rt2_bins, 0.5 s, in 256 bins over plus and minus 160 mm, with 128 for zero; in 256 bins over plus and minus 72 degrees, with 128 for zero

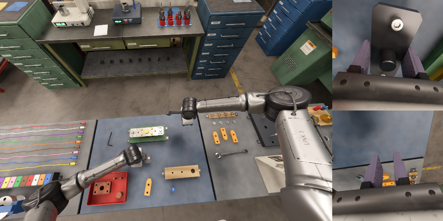R 472 -175 1020, 0 0 -100, 99 -11 0, 23. L 330 128 905, 0 0 -100, 99 -10 0, 56. Base. Camera 223 -12 1691, 45 -9 -89, -19 -98 0

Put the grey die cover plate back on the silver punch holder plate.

0 128 128 128 128 128 128 193 133 127 180 128 128 128 131 128 128 128
